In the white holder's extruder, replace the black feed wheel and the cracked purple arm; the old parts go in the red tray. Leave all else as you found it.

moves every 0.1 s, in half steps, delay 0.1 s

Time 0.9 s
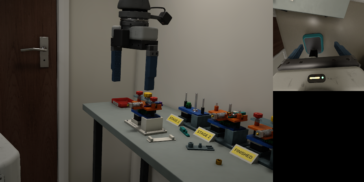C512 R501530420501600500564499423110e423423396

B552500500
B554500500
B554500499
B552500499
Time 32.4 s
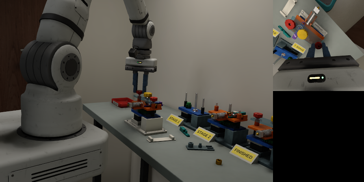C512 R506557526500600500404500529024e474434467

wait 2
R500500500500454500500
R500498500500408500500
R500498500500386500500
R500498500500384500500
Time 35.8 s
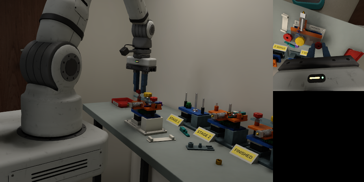C512 R506556526500600500424500565024e474433467

hold
hold
hold
R500494500
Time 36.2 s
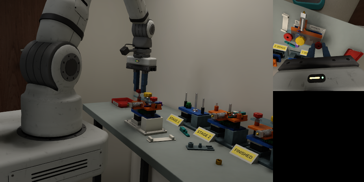C512 R506556526500600500424500565024e473433467

R499488501500506500500
R495482510500532500500
R492482521500562500500
R491488531500584500500
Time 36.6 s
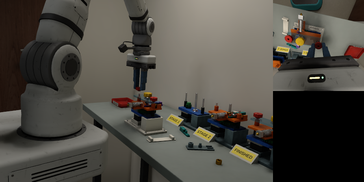C512 R505553527500600500435500576024e473433466

R491494534500592500500
R491504534500596500500
R489516532500598500500
R489538532500598500500
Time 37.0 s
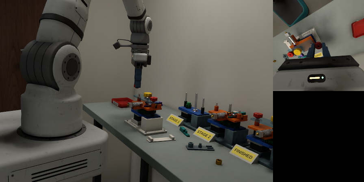C512 R503553534500600500497500600024e472434469

R491560534499598499500
R491580534499598499500
R491590534501596499500
R489592529501590499500
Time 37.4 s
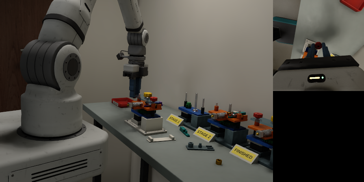C512 R501567541500600500563500578024e475441480

R489584527500580500500
R494566517500552500500
R498546507501524499500
R500526500
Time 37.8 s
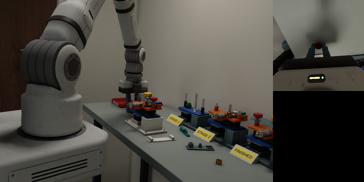C512 R499583546500600500592500540024e478451492

R500514500
R500506500
hold
hold
R500502500500500500510
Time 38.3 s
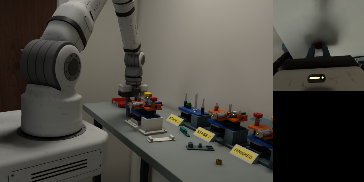C512 R499586546501600500592499539024e478453494

hold
hold
hold
hold
hold
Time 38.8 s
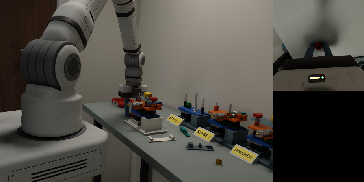C512 R499586546501600500592499539034e478453494

R501484499500504500500
R502460496500510500500
R503432489500528500500
R508408479499552501500
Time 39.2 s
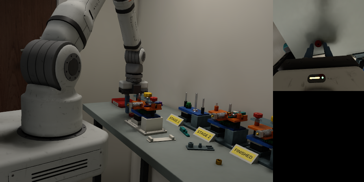C512 R500581545501600500594499534034e478451492

R511394471499572501508
R512390466500584500500
R514406465500592500500
R517434462500598500500
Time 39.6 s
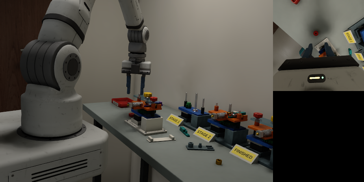C512 R502559539500600501598500481042e474439478

R517460462499600501500
R514476462497600500500
R515486461497600500500
R515492461499600499500
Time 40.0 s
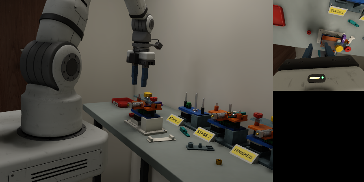C512 R505551531500600500561500421042e473434468

R515496461500602500500
R515496461500602500500
R515496461500600500500
R515494461499600499500
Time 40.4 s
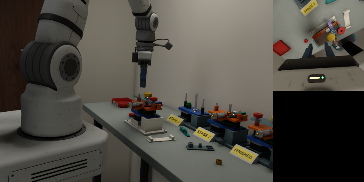C512 R509550523500600501491501400042e473431463

R515496461497600500500
R515498464499600501500
R512502466500588500500
R509508472499570499500
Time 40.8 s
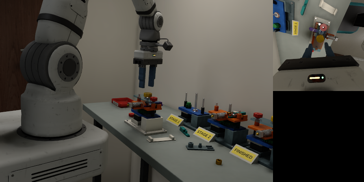C512 R512549515499600500428500431042e473430458

R508510482499546499500
R504506493500522500500
hold
hold
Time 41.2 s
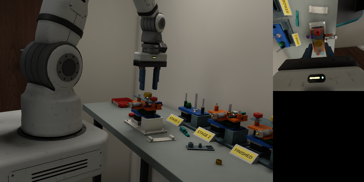C512 R513551512500600500411500454042e473429456

hold
R499508501
R499518501
R500524500
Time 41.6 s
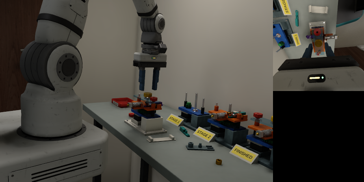C512 R513552512500600500411500454042e473429457

R500524500
R500518500
R499510499
R500504500
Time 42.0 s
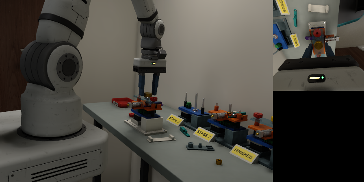C512 R513556512500600500411500454042e475431459

hold
R500500500499500499460
R500500500499500499460
R500500500500500500460
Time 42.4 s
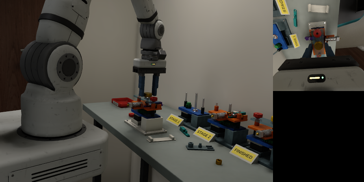C512 R513556512500600500411500454038e476431460

R500500500500500500466
hold
hold
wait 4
R500484500
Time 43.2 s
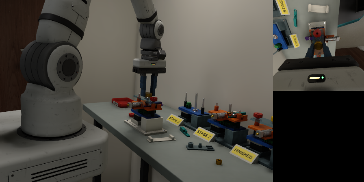C512 R513556512500600500411500454028e475431460

R500464500
R500444500
R500430500
R500424500
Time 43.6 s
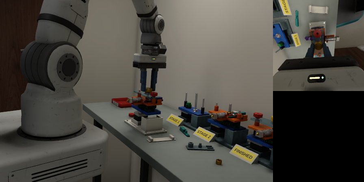C512 R513550512500600500411500454028e473429456

R504428496
R521442472501504501500
R543458446501506501500
R559484422500508500500
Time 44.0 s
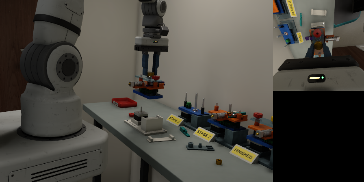C512 R515536510500600500411500454028e468426448

R566508413499510499500
R565536414497512500500
R563558418500510500500
R560570421500508500500
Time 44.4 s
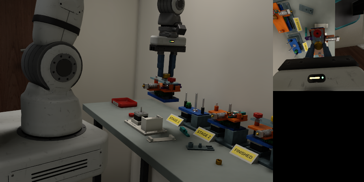C512 R528537493500600500408500461028e471425443

R557570421499510499500
R556568422499510499500
R553566428500508500500
R540558446500506500500
